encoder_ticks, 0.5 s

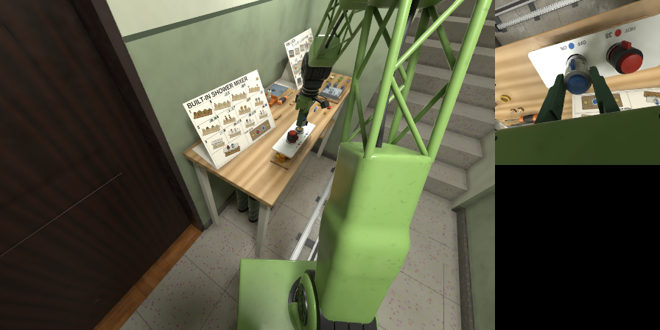R joints 2 25 116 0 38 -59, 719 -24 131, 0 0 -100, -84 55 0, 41. Torso joints 573. Camera 18 197 641, 66 2 -75, 3 -100 0
2072,2337,3372,2049,2481,1378,41,573

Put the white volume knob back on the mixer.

2072,2341,3373,2048,2476,1380,1,573
